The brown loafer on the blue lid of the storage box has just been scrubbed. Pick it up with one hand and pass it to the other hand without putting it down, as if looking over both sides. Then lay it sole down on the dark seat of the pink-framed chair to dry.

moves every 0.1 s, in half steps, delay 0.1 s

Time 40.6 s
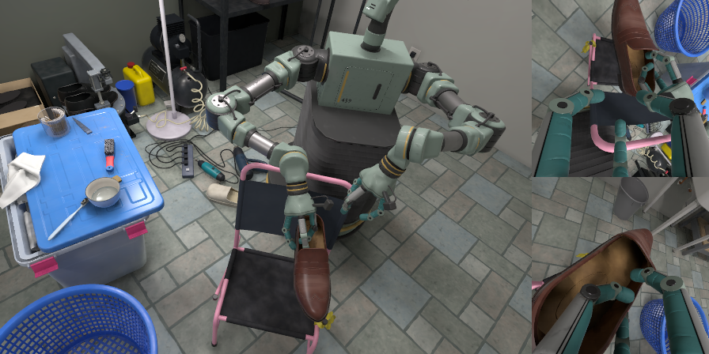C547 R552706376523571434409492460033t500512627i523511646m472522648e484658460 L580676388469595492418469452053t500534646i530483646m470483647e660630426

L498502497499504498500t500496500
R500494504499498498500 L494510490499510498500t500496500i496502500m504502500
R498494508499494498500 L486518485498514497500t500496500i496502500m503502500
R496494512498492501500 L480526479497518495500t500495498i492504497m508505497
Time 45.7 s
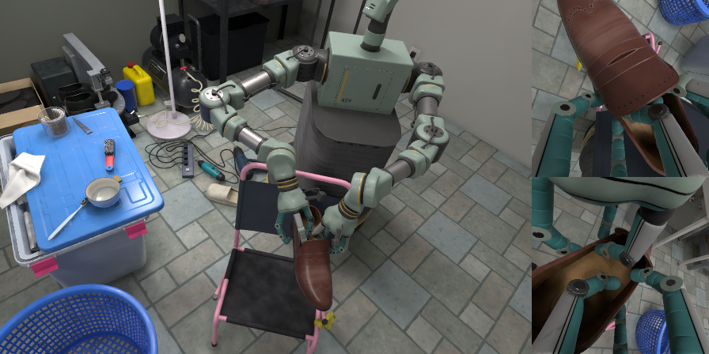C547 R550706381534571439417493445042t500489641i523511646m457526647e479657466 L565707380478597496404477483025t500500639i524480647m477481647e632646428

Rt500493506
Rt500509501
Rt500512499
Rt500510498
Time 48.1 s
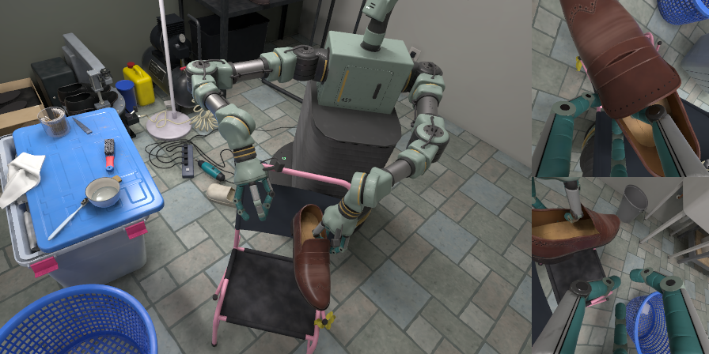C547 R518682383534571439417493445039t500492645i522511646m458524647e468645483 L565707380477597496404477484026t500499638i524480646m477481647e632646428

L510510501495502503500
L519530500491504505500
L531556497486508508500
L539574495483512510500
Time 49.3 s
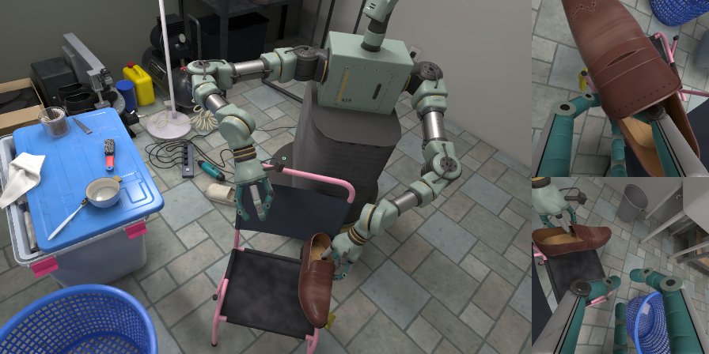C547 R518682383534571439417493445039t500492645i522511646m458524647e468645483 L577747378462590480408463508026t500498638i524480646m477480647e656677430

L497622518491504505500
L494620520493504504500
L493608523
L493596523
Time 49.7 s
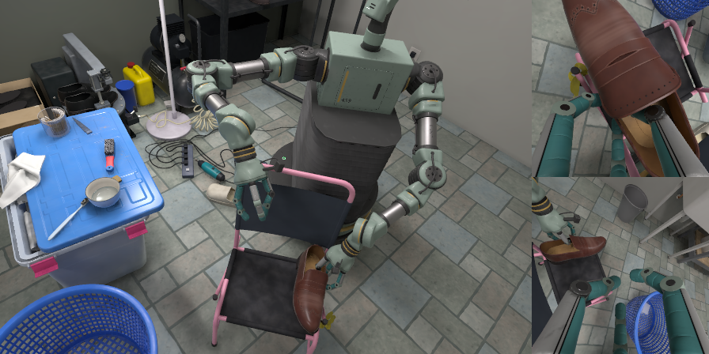C547 R518682383534571439417493445039t500492645i522511646m458524647e468645483 L577769380459588477409461512026t500499638i524480647m477480647e650691437

L494574520
L495554515
L499530510
hold
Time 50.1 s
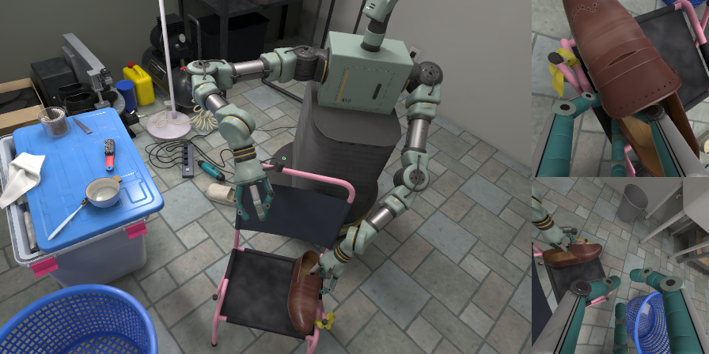C547 R518682383534571439417493445039t500492645i522511646m458524647e468645483 L576782383459588477409460512026t500499638i524480647m477480647e644697441

hold
hold
hold
hold
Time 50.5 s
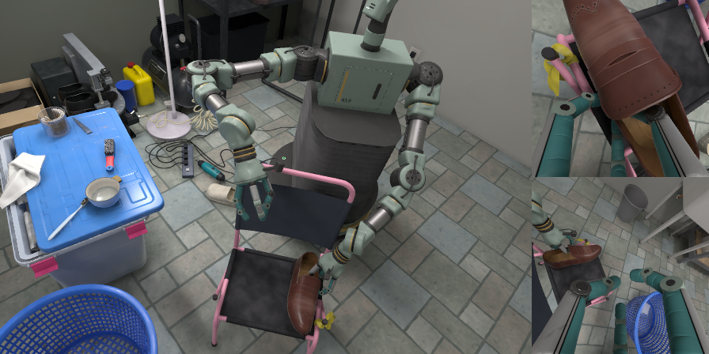C547 R518682383534571439417493445039t500492645i522511646m458524647e468645483 L576783384459588477409461512027t500498638i524480647m477480647e644697442

hold
L498490501
hold
hold
L501492502
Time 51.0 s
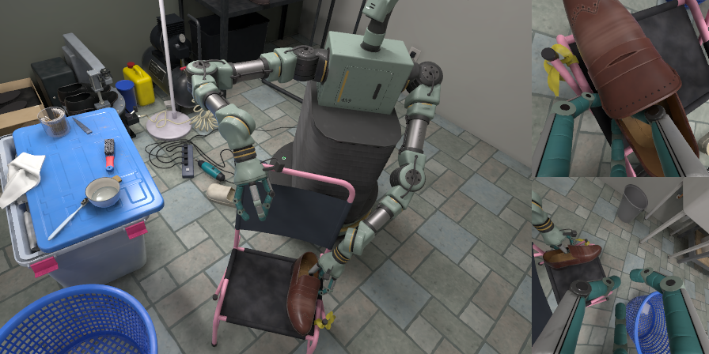C547 R518682383534571439417493445039t500492645i522511646m458524647e468645483 L575783383459588477409461512026t500499638i524480647m477480647e644697442

hold
hold
hold
L500506504
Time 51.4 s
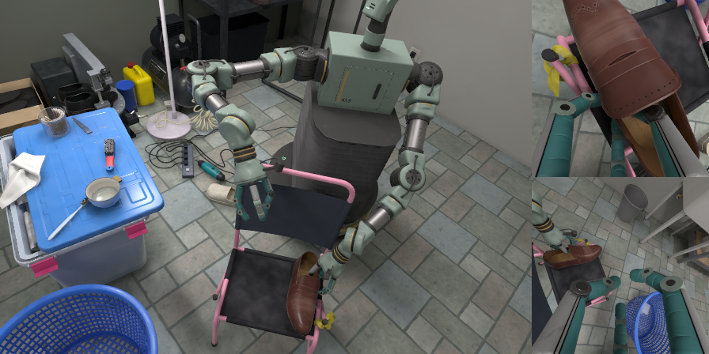C547 R518682383534571439417493445039t500492645i522511646m458524647e468645483 L575783383459588477409461512026t500499638i524480647m477480647e644697442

L500520507
L497528511
L498528508
L500526507
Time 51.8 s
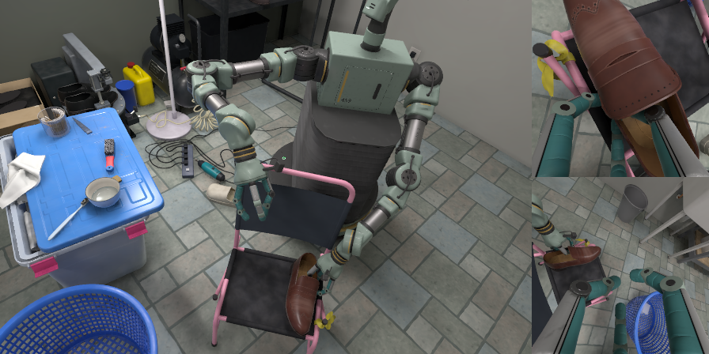C547 R518682383534571439417493445039t500492645i522511646m458524647e468645483 L575786384459588477409460512027t500498638i524480647m477480647e641699443

L498524508
hold
L500506507
L501502506
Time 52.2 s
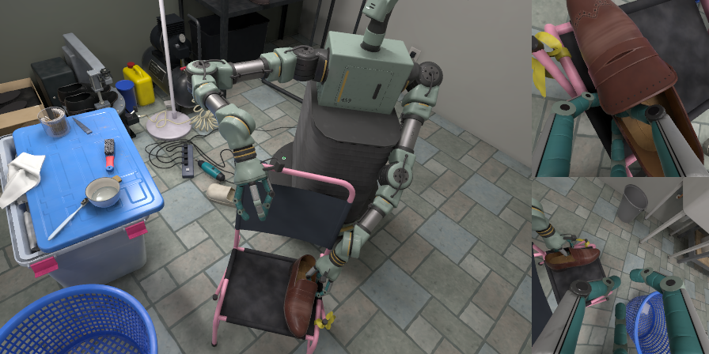C547 R518682383534571439417493445039t500492645i522511646m458524647e468645483 L575790385459588477409460512027t500498638i525480647m477481647e635700446

hold
Li499509499m499506501
hold
Lt500513504
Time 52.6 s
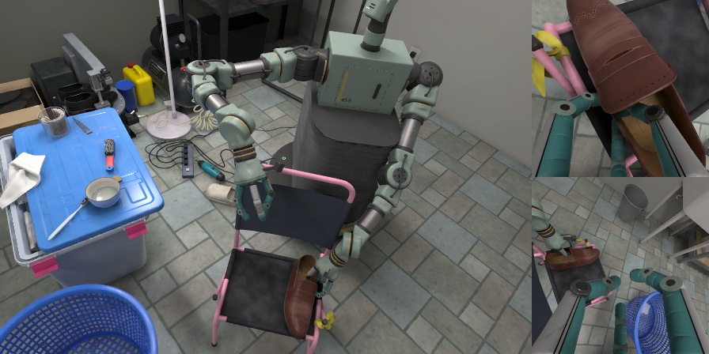C547 R518682383534571439417493445039t500492645i522511646m458524647e468645483 L575790385459588477409461512026t500498637i525480647m477481646e634700446

Lt500511502i498509498
Lt500511502i498507498m498504501
Lt500511501i500502500m499503500
Lt500511500
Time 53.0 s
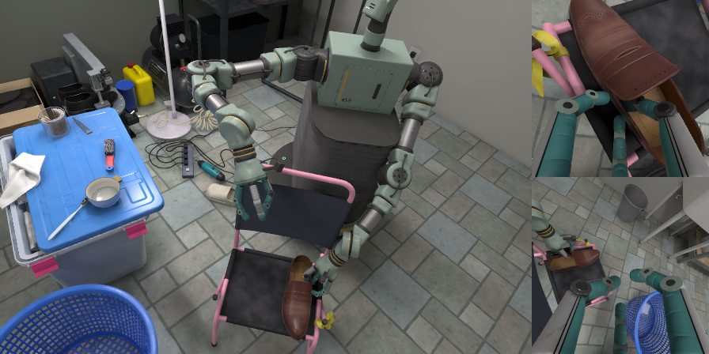C547 R518682383534571439417493445039t500492645i522511646m458524647e468645483 L575791385458588477409460512028t500514642i524488645m478486647e635701446

Lt500515502
Lt500520504
Lt500519504
Lt500512502
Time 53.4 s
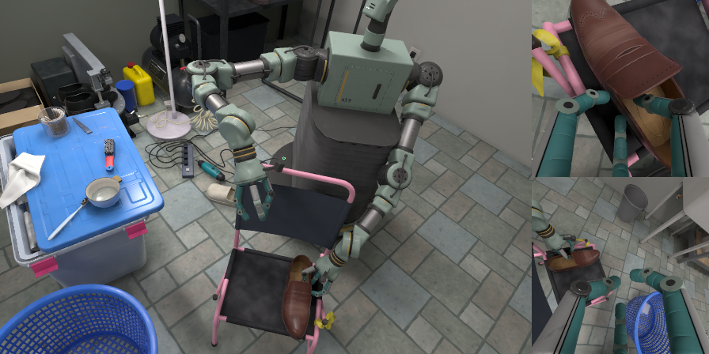C547 R518682383534571439417493445039t500492645i522511646m458524647e468645483 L575791385458588477409460512041t500533645i525489646m478488646e635701447

Lt500505501
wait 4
L503496505
L503498505
hold
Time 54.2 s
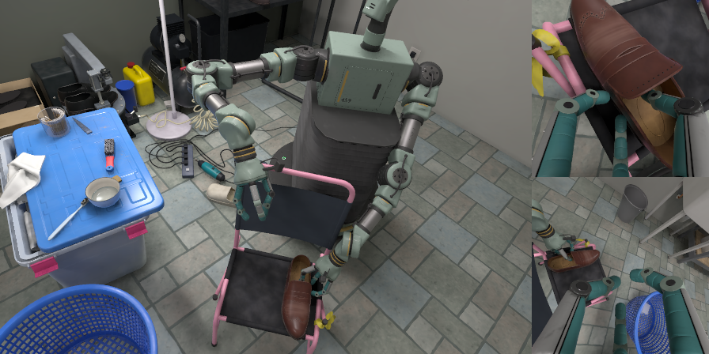C547 R518682383534571439417493445039t500492645i522511646m458524647e468645483 L575791385458588477409460512046t500541646i525489646m478488646e635701446

hold
hold
L507478503t500497500i508492500m487491500
L514460503m485489500
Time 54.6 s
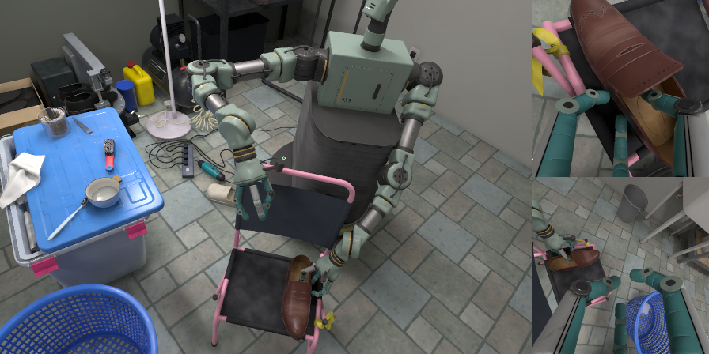C547 R518682383534571439417493445039t500492645i522511646m458524647e468645483 L575791385458588477409460512048t500540646i526487646m477487646e636701446

L524434504m485490500
L529418506m496497500
L534398503m501501500
L537386496
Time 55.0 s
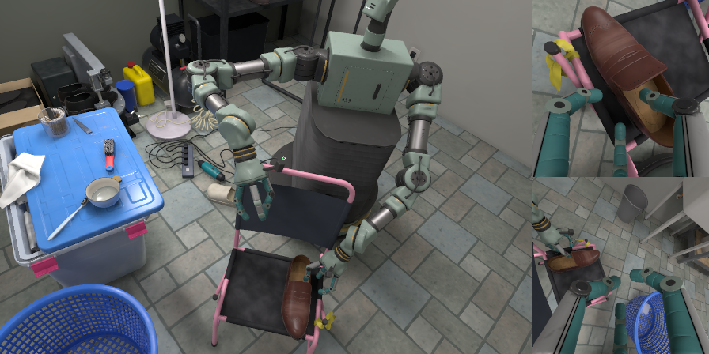C547 R518682383534571439417493445039t500492645i522511646m458524647e468645483 L579779385458588476409460512062t500538646i533481646m465479646e653695439

L539378491
L536376485
L532384483
L527396483
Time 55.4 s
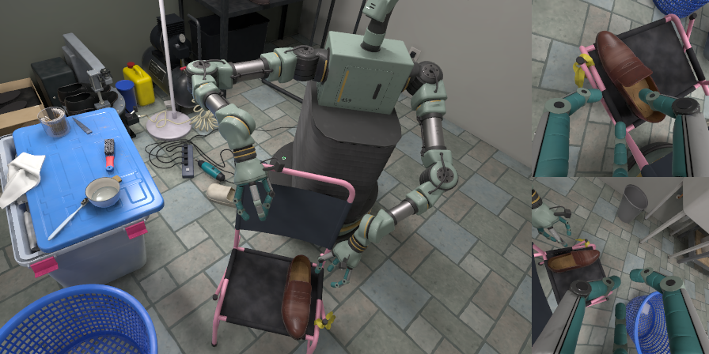C547 R518682383534571439417493445039t500492645i522511646m458524647e468645483 L584761383458588476409460512061t500538646i533481646m466480646e663686434

L523418488
L518438491
L511462495
hold
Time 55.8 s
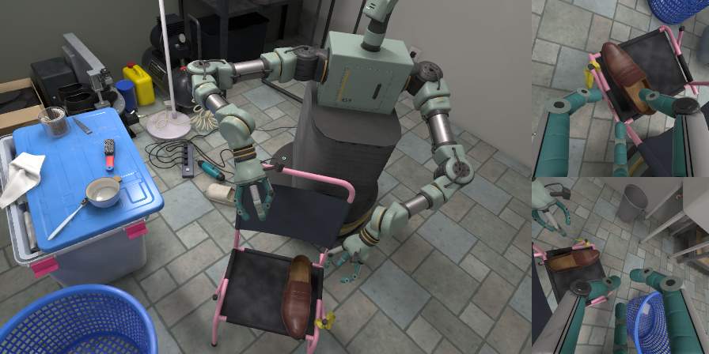C547 R518682383534571439417493445039t500492645i522511646m458524647e468645483 L588748381458588477409460512061t500538646i533481646m466480646e670677431

hold
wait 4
L500498500
hold
hold
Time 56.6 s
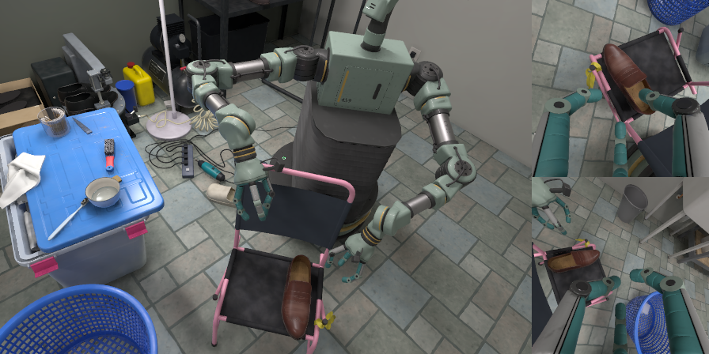C547 R518682383534571439417493445039t500492645i522511646m458524647e468645483 L588747380458588477409460512061t500538646i533481646m466480646e670676430

hold
L501498502
hold
hold
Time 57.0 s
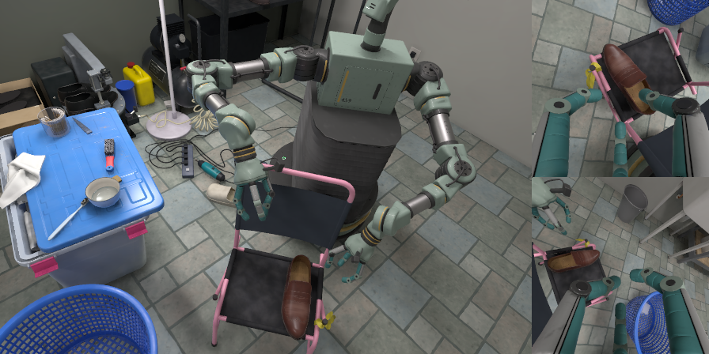C547 R518682383534571439417493445039t500492645i522511646m458524647e468645483 L588747380458588477409460512061t500538646i533481646m466480646e670676431

hold
hold
hold
hold
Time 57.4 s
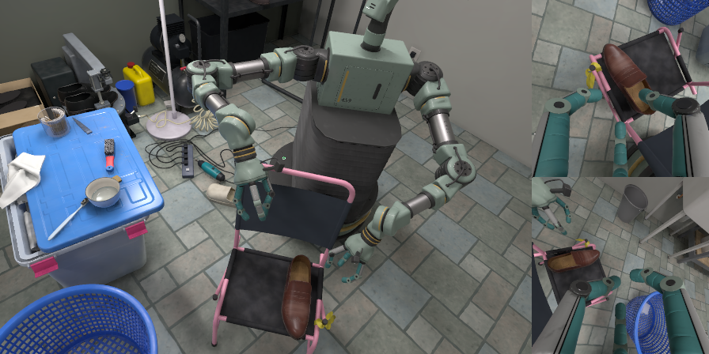C547 R518682383534571439417493445039t500492645i522511646m458524647e468645483 L588747380458588477409460512061t500538646i533481646m466480646e670676431

done
